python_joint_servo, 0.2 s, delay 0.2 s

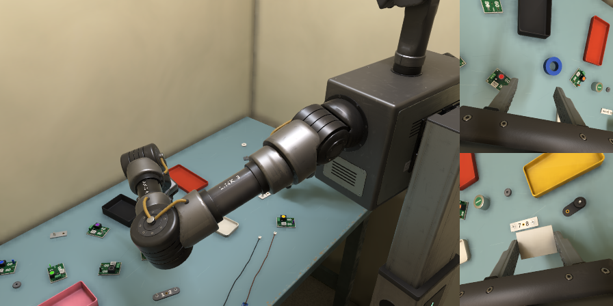R joints 16 16 -66 123 18 -90 51, 393 -20 68, 47 23 -85, 7 -97 -23, 59. L joints 14 68 -14 113 -71 -18 -60, 457 451 134, 40 -21 -89, 12 -96 27, 62. Torso joints 813. Base. Camera -436 889 954, 66 -52 -54, -61 -79 1
right.servo_j([0.285, 0.285, -1.159, 2.138, 0.321, -1.573, 0.893])
right.gripper.move(0.059)
left.servo_j([0.236, 1.190, -0.246, 1.968, -1.237, -0.315, -1.040])
left.gripper.move(0.062)
torso.move(0.813)
base.move(0.000, 0.000, 0.000)

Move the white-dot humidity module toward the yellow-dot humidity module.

right.servo_j([0.070, 0.208, -1.000, 2.180, 0.400, -1.371, 0.817])
right.gripper.move(0.049)
left.servo_j([0.455, 1.195, -0.474, 2.018, -1.318, -0.184, -1.106])
